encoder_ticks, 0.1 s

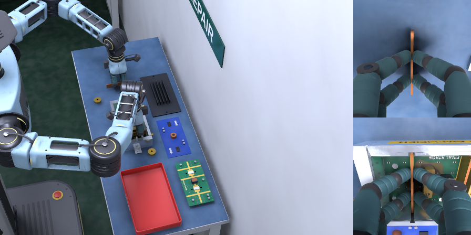R joints 89 26 -96 95 88 -83 -22, 467 -58 830, 0 0 -100, -1 100 0, 0, tips 18 -8 132, 19 8 132, -19 8 131, -19 -8 131. L joints 84 52 -92 106 -96 84 -35, 463 205 823, 0 0 -100, 1 -100 0, 0, tips 19 7 130, 19 -7 131, -19 -7 131, -19 7 130. Torso joints 610. Base. Camera 254 -1244 2349, 19 61 -77, 96 -26 3
3058,2342,950,3125,3049,1104,1802,0,18,-8,132,19,8,132,-19,8,131,-19,-8,131,3005,2637,999,3253,960,3007,1650,0,19,7,130,19,-7,131,-19,-7,131,-19,7,130,610,0,0,2048

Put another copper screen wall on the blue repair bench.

3056,2341,949,3122,3048,1106,1801,0,18,-4,130,19,3,129,-19,5,129,-19,-4,129,3004,2637,998,3252,959,3006,1649,2,19,10,130,19,-10,131,-19,-10,131,-19,10,130,610,0,0,2048
